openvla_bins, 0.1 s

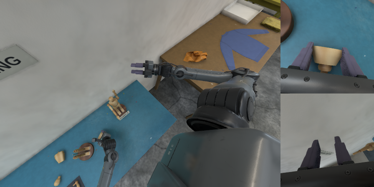R -45 -158 607, -100 -8 5, -2 73 68, 34. L -334 356 816, -61 4 79, 39 -85 34, 60. Base. Camera 912, 0 -41 -91

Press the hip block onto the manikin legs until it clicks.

128 128 128 128 128 128 92 128 127 127 128 128 128 137 128 128 128
